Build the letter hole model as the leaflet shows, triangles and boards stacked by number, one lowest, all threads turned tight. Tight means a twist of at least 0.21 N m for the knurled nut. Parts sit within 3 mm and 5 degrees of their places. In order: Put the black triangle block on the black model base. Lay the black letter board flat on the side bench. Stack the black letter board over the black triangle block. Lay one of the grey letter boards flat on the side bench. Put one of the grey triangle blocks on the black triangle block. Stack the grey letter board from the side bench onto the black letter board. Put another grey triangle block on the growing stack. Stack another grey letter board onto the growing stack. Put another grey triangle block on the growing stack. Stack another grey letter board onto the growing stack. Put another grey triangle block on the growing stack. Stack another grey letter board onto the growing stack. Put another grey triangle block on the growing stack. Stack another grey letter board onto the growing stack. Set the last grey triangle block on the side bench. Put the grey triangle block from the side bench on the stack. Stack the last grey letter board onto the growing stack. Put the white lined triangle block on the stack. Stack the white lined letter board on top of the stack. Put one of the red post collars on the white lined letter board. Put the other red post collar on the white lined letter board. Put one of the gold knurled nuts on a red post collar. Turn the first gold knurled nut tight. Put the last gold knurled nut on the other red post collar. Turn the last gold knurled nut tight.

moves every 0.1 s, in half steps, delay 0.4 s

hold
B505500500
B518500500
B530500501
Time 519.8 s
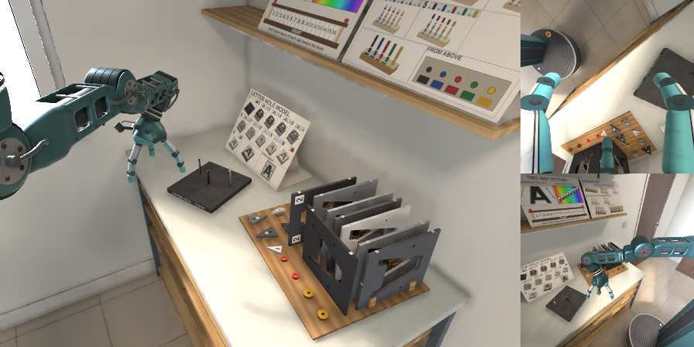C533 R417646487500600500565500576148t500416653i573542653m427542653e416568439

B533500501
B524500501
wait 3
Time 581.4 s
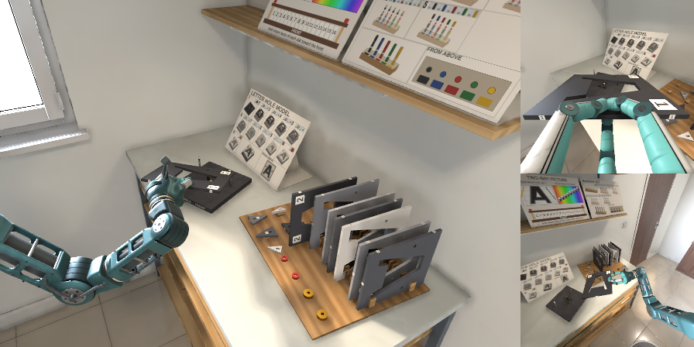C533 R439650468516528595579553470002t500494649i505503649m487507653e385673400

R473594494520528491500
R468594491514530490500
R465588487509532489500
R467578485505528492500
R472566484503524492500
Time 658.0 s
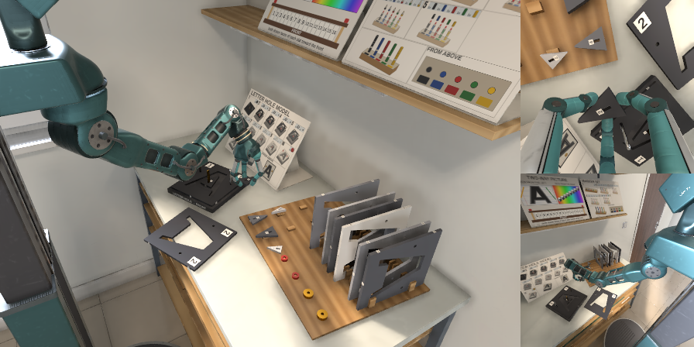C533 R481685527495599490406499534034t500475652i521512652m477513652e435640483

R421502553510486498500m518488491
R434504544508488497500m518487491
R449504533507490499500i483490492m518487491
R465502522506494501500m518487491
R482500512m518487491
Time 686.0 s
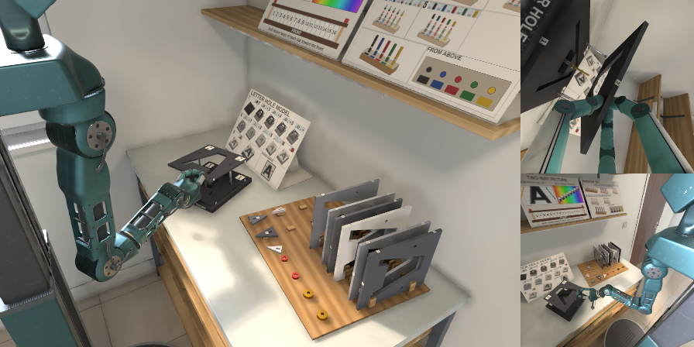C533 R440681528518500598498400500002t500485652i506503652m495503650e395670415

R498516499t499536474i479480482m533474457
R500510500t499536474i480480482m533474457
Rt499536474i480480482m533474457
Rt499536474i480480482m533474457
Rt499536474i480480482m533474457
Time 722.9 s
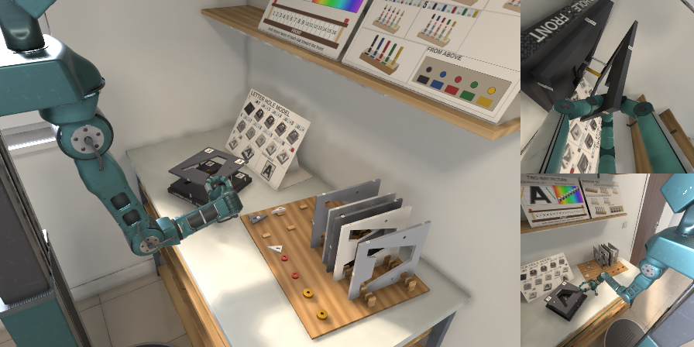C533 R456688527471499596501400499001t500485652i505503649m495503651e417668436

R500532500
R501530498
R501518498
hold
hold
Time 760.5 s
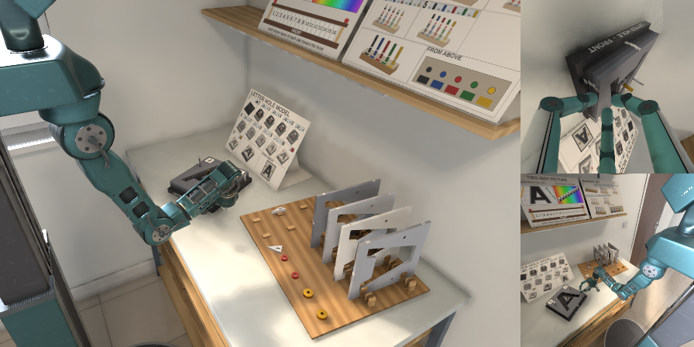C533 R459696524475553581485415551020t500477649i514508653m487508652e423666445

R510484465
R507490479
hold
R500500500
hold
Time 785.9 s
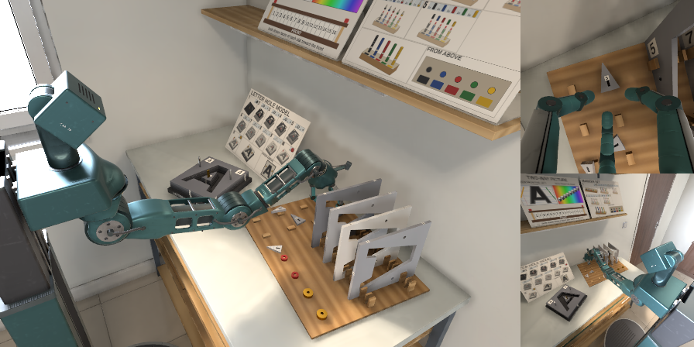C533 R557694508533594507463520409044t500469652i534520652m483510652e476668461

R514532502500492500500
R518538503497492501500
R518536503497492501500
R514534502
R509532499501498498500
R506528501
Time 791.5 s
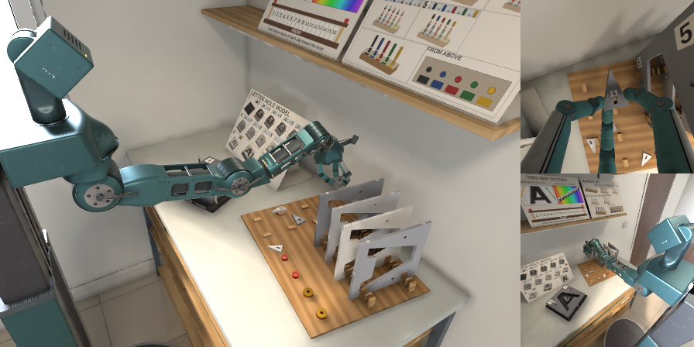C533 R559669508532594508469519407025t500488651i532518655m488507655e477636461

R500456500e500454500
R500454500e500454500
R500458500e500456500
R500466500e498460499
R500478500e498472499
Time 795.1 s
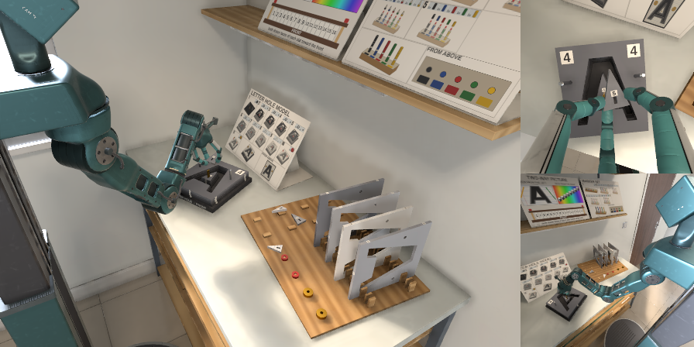C533 R445679552520595523535515408025t500488651i532518655m488507655e420664472

R500500500
R500502500
R498510504497508503500
R499520506494514508500
R501524509493516510500
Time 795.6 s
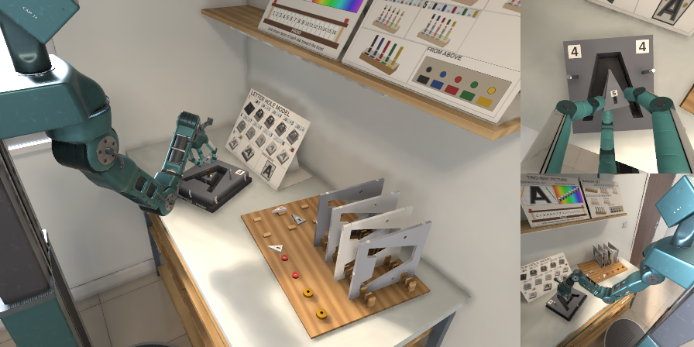C533 R442680552518595524537516409025t500488651i532518655m488507655e419665472

R501526509493516510500
R499524506497510507500
R500524500499504502500
R501520498
R500514500
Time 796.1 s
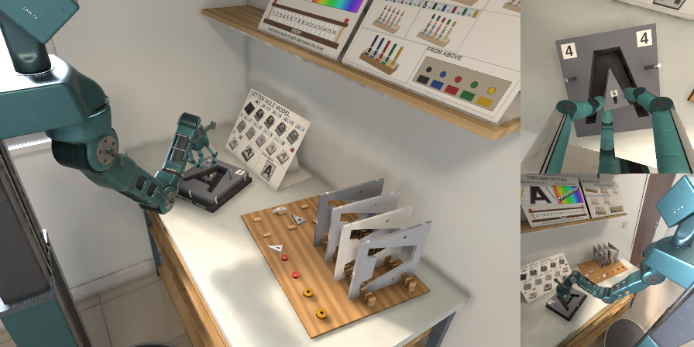C533 R442684554514597518527514405025t500488651i532518655m488507655e419664473

R500512500
R500512500
R500508500
hold
hold
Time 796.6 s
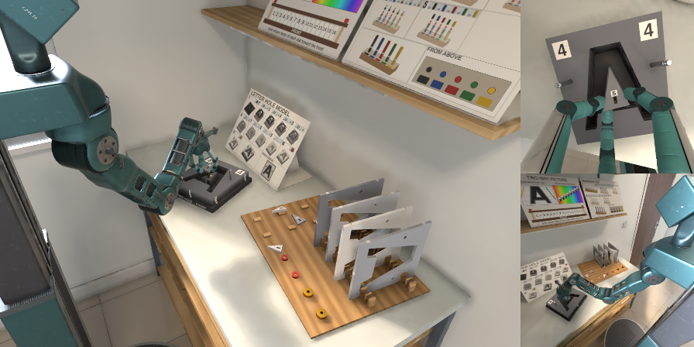C533 R442690554513598517524513404025t500488651i532518655m488507655e418665472

R500522500
R500538500
R499538497
R501520498
R499510497
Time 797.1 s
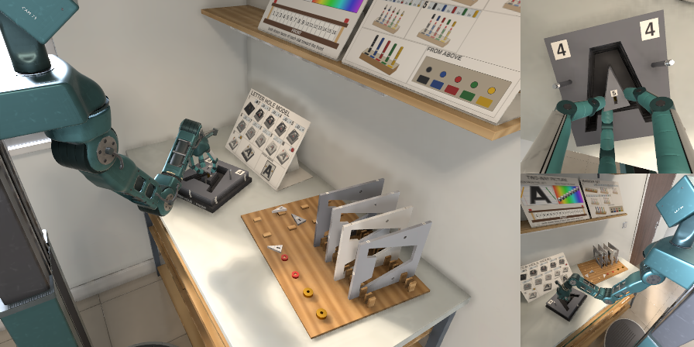C533 R442690554514598517524514404025t500489651i532518655m488507655e418665472

hold
Rt500494503
Rt500491504m504498499
Rt500492501i507504500m495503500
Rm496502500
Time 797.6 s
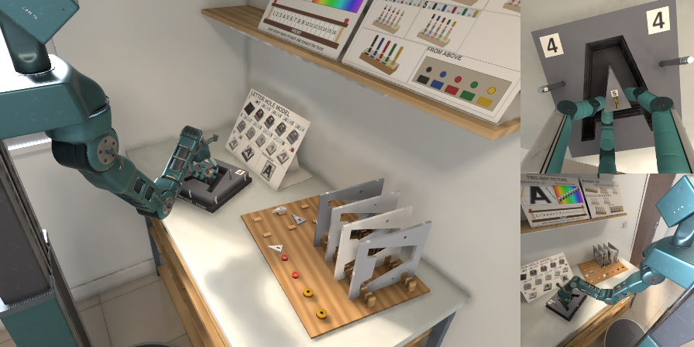C533 R442697554513598517524513404025t500489651i532519655m487507655e417667470

Rt500499498i509505501m496502500
Rt500501499i506503500m496502500
Ri502501498m496502499
Rt500500501i501501498
Rt500499501
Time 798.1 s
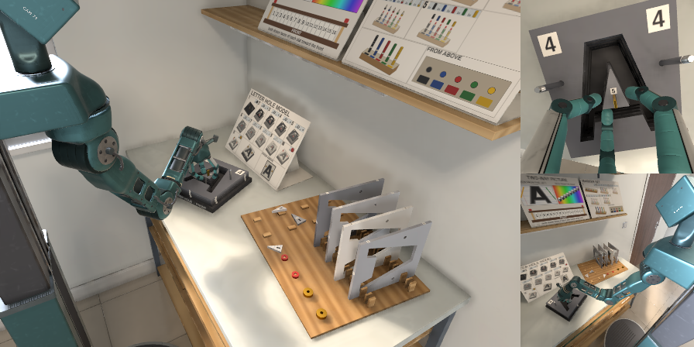C533 R442697554513598517524513404036t500480653i537521655m485509655e417667469

Rt500499500i499499499m500500499
Rm500500499
Ri499499499
hold
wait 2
R500490500
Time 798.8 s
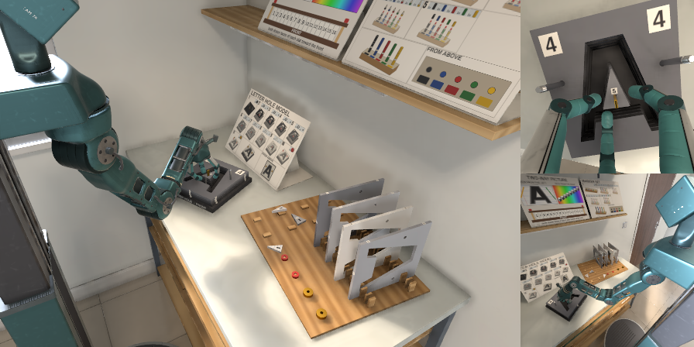C533 R442697554513598517524513404041t500480652i538522653m481511653e417667470

R500478500
R500462500
R500450500
R502440501
R500444500
R500466500
hold
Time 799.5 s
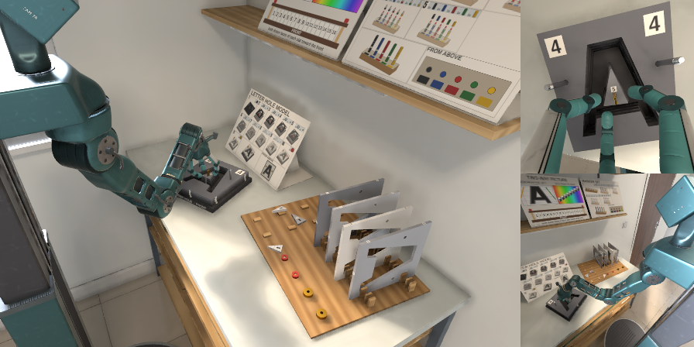C533 R442691554513598517524513404041t500480652i538522653m481511653e418665472

hold
hold
R500522500500504500500
R500546500499506502500
R500556500499508502500
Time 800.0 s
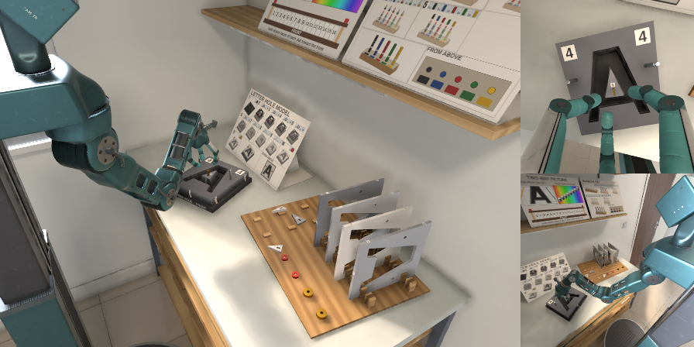C533 R442682554513598517524513404041t500480652i538522653m481511653e419663475

R502552501500508500500
R500538500
R500522500
R500512500
R500512500
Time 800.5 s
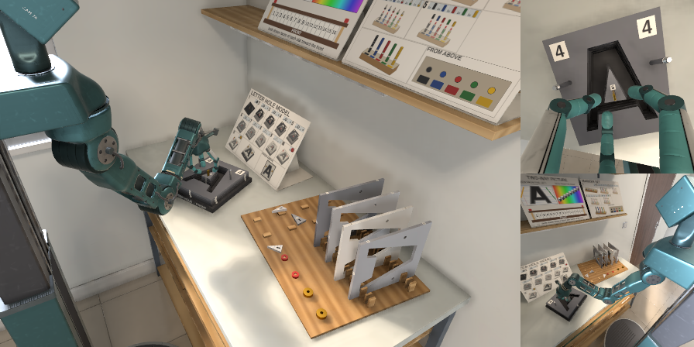C533 R442691554513598516519513403041t500480652i538522653m481511653e418665472

R500508500
hold
hold
hold
hold
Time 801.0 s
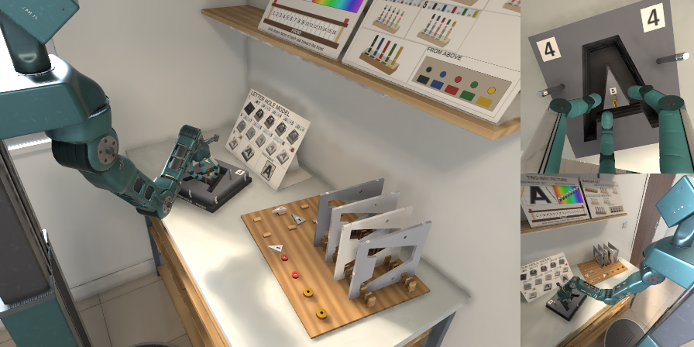C533 R442697554514598515518513403041t500480652i538522653m481511653e417667470

Rt500504500i495497501m504498500
hold
Ri495497501m504498501
Ri494496500m505497500
Ri493496500m506497499
Ri493496499m507496498
Ri493496499m507496497
Ri493496499m507496497
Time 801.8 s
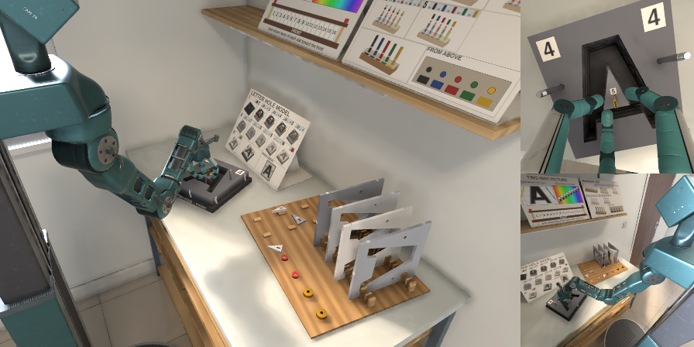C533 R442697554514598516518513403032t500484652i533519654m485509653e417667470

hold
Ri496498499
Ri498499500m504497498
Ri500500501m503497498
hold
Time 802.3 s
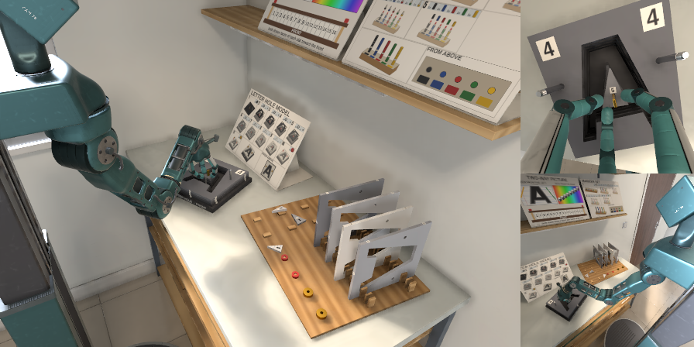C533 R442696554514598515518513403024t500484652i528516654m489506653e417667470

R501504503500494500500
R502504501502488501500
R502506501502490501500
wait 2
Rt500493500i506504500m496502500
hold
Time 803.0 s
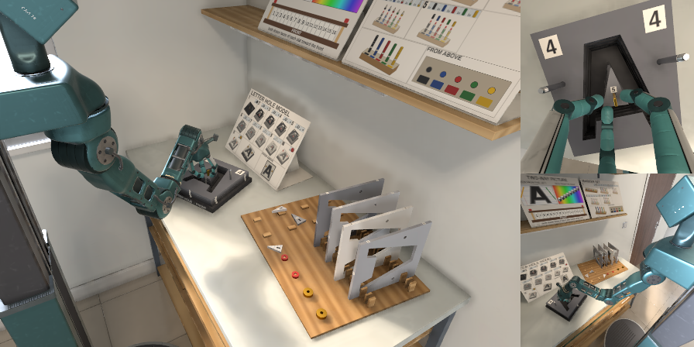C533 R442696554513598517522513403022t500484652i527516654m491505652e417667470

Rt500494500
R502502501499500502500i507504500m496502499
R500500500i507504500m496502499
Ri502501500m495503500
Rm497502501
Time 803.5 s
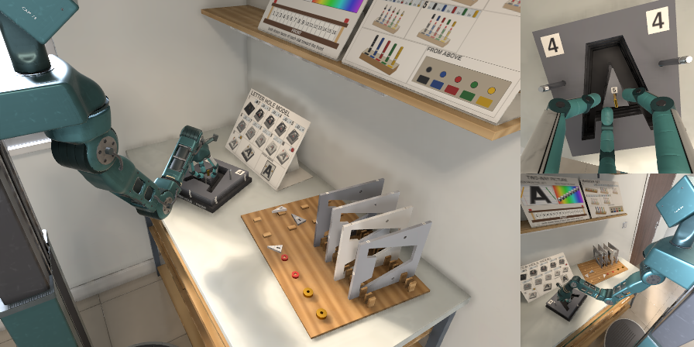C533 R442697554513598517524514404031t500478652i531518654m489506651e417667470

Ri498499499m499500502
hold
hold
Ri500500499
hold
R500494500
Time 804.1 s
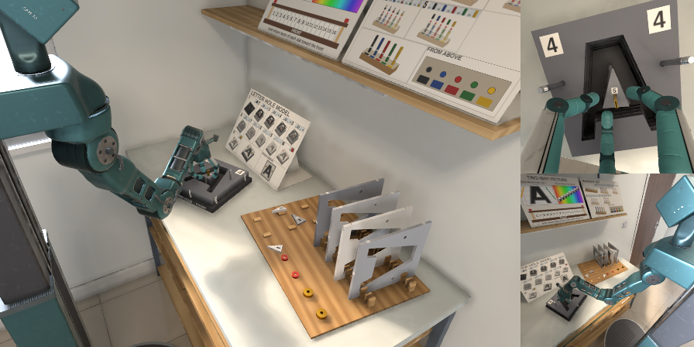C533 R442697554512598517524513404039t500477652i535520654m484509652e418667470

R501486498
R501472498
R500456500
R500444500
R500442500
R500456500
hold
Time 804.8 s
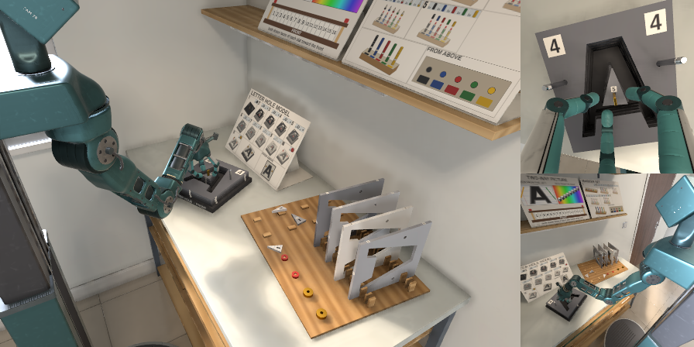C533 R442692554512598517524514404038t500477652i535520652m484509652e418666471

R500496500
hold
hold
R500522500500506500500
R501546503500512500500
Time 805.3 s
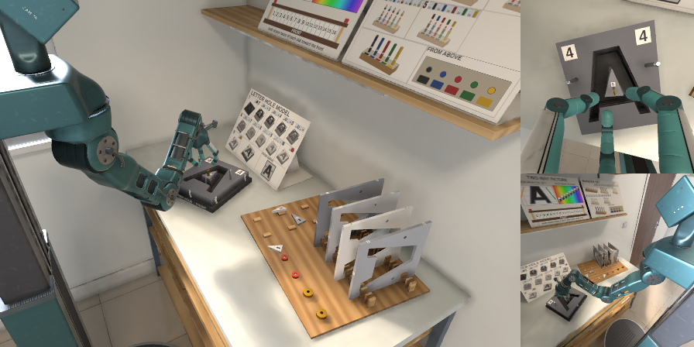C533 R442682554512598517524514404038t500477652i535520652m484509652e419663475

R499556502498514499500
R499552502501512498500
R499538502501508498500
R500524500
R502512501
R501512498
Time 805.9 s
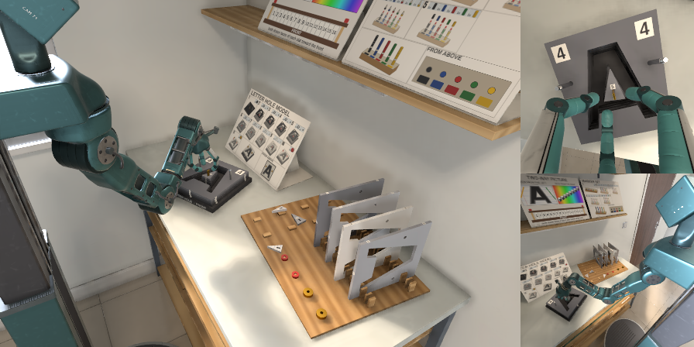C533 R442690554514598515517513402038t500477652i535520652m484509652e418665473

R501508498
hold
hold
hold
hold
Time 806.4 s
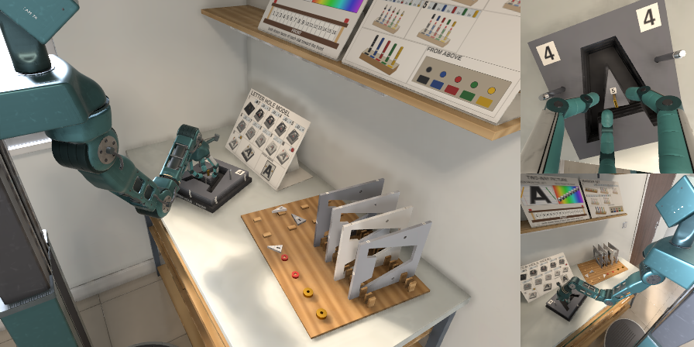C533 R442696554515598515514513402038t500477652i535520652m484509652e416667470

hold
R500498500
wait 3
Rt500507500i495497501m504497500
hold
Ri495497501m505497500
Ri494497500m505497499
Ri494496500m506497499
Ri493496499m507496498
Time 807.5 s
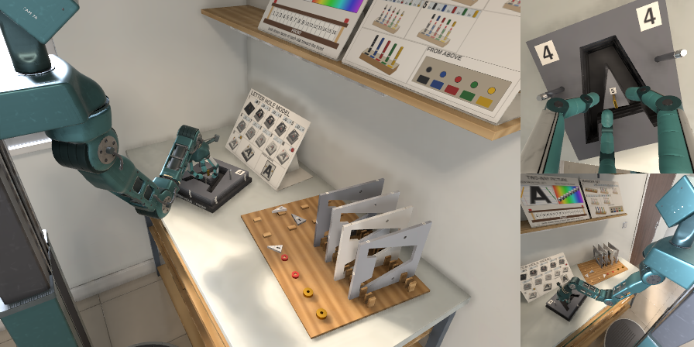C533 R442696554515598515514513402036t500478652i534520653m485509652e416667470

Ri493496499
hold
hold
R502504501500488500500i496498499m505496497
R501504498500476500500m505496497
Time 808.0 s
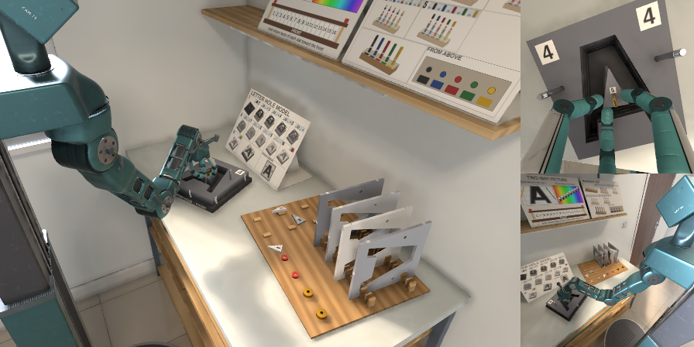C533 R442696554515598515514513402025t500484652i527516654m488507654e416667470

R500502500501482503500
R501502503
hold
hold
Rt500493500i506503500m496502500
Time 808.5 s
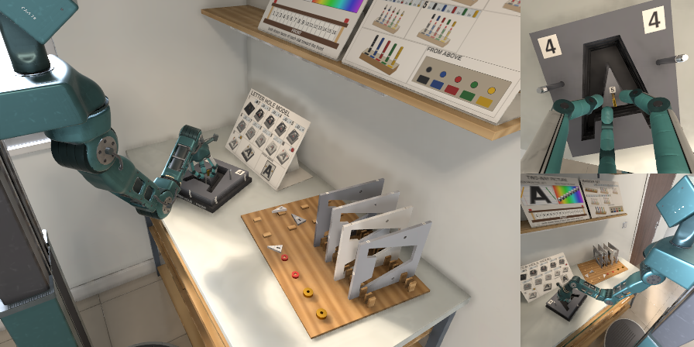C533 R442696553513598517524513404022t500484652i526515654m490506653e418667470

hold
Rm496502500
Ri505503500m496502500
Rt500499500i501501500m495503500
Rm497502500
hold
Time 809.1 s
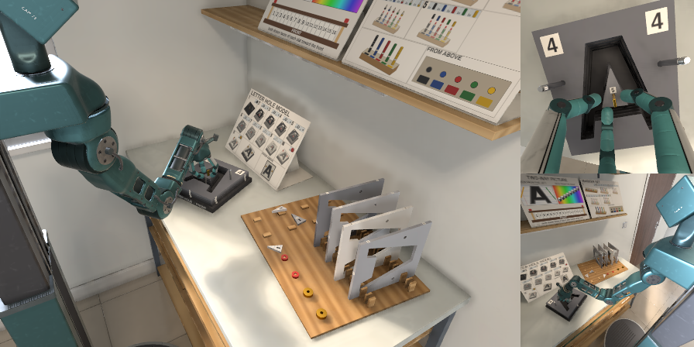C533 R442696554513598517524513404029t500479652i529517653m488507652e418667470

Ri499500499
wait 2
R500490500
R500478500
R500462500
R500450500
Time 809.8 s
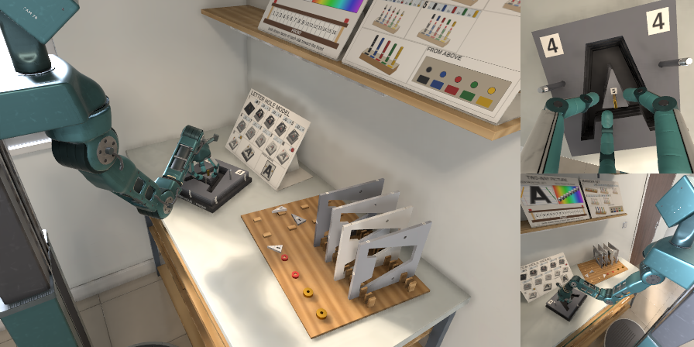C533 R442696554512598517525513404037t500476652i531518653m483510653e418667470

R500444500
R500448500
R500466500
hold
hold
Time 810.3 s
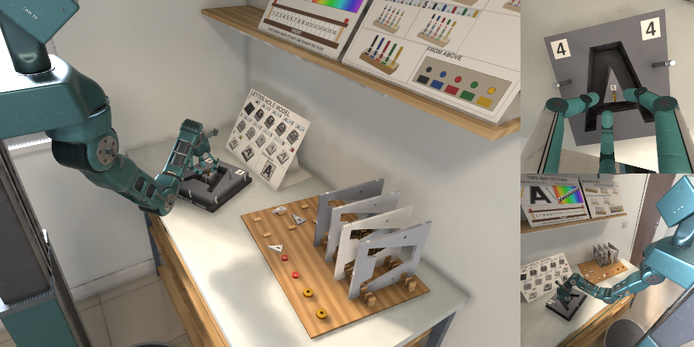C533 R442689554512598517525514404037t500476652i531518653m483510653e419665472

hold
R511512515493502512500t500492500i496498500m490506500
R522524531486506527500t500487500i501500500m485509500
R527528540483506534500t500485500i504502500m484509500
R524528536486506533500
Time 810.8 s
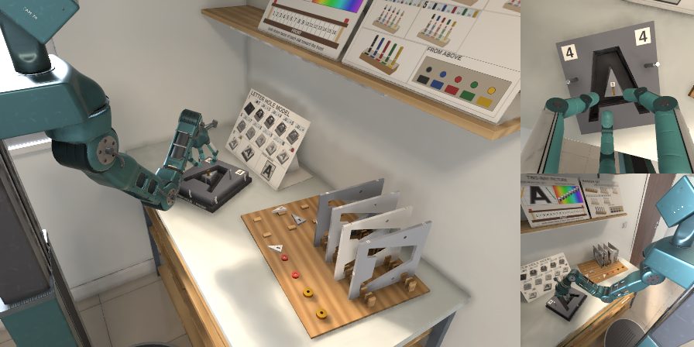C533 R442682554512598517525513404037t500476652i531518653m483510653e420663475

R513516521491504520500
hold
hold
R499500497
R500504500
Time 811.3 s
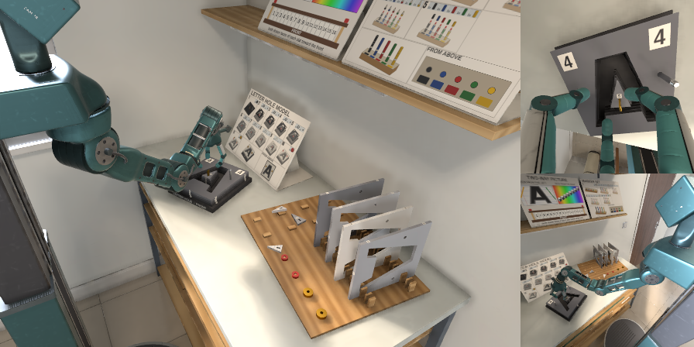C533 R447688562488599504517506402063t500460652i534520653m466520653e429651485

R502514501
R500524500500502500500
R498528499502502501500
R498526499
R500522500
